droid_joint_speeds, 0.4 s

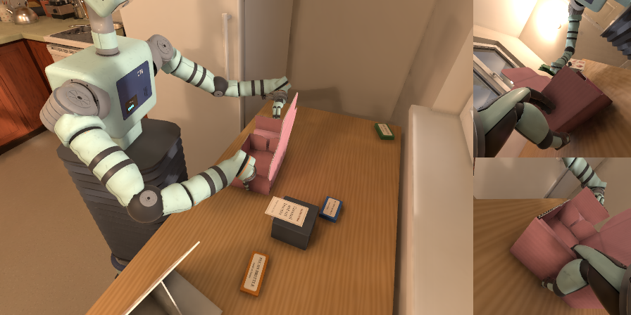R joints 54 34 -56 86 91 -65 -11, 485 -33 795, 0 -4 -100, 20 98 -4, 3, tips 12 30 104, 17 45 104, 3 47 103. L joints 42 33 9 52 138 -123 -46, 535 283 877, 5 -55 -83, -8 83 -56, 46, tips 12 -10 104, 18 -68 105, 4 -69 105. Torso joints 246. Base. Camera 621 -710 1497, -20 75 -63, 97 24 -2

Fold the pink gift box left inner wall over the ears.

[0.00, 0.00, 0.00, -0.01, 0.00, 0.00, 0.00, 0.99, 0.000, 0.000, 0.000, 0.000, 0.000, 0.000, 0.000, 0.000, 0.000, -0.08, -0.22, -0.07, 0.41, -0.04, 0.09, 0.20, 0.35, 0.000, 0.003, 0.000, 0.000, -0.007, 0.000, 0.000, -0.004, 0.000, 0.001, 0.000, 0.000, 0.000]
